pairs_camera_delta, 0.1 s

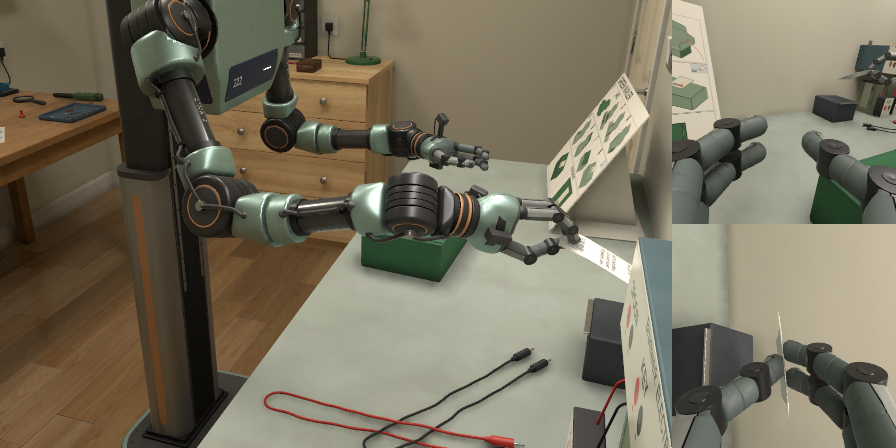R 323 20 962, 95 19 24, 29 -82 -49, 0, tips 0 -7 145, 12 6 146, -12 7 146. L 298 -132 1450, 58 31 -75, -81 16 -56, 26, tips 0 22 146, 12 -20 147, -12 -21 147. Base. Camera 601, 0 -91 -41

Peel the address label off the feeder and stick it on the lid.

R: position x=+1 y=+1 z=+0 rotation rx=+0.2 ry=+0.0 rz=-0.3 thumb thumb_x=+0 thumb_y=+6 thumb_z=-3 index index_x=+0 index_y=-5 index_z=-2 middle middle_x=+0 middle_y=-5 middle_z=-2 | L: position x=+0 y=+0 z=+0 grip=-1 thumb thumb_x=+0 thumb_y=-1 thumb_z=+0 index index_x=+0 index_y=+0 index_z=+0 middle middle_x=+0 middle_y=+1 middle_z=+0 | base forward=+0 left=+0 turn_left=+0.0
